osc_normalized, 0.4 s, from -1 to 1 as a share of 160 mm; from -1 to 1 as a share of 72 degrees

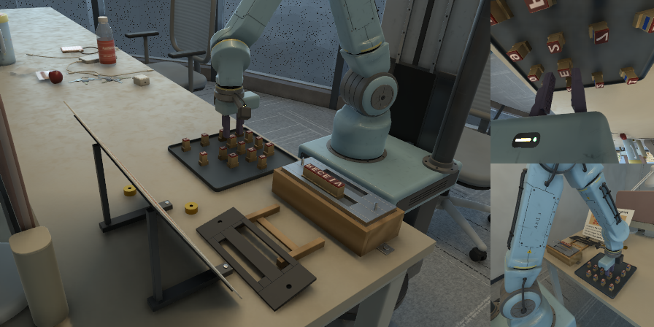R 421 -117 799, -1 0 -100, 100 -1 -1, 27. Camera 930 608 1211, -54 -69 -49, -80 59 5

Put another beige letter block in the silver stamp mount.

[-0.012, 0.001, -0.094, 0.000, 0.000, 0.000, 0.25]
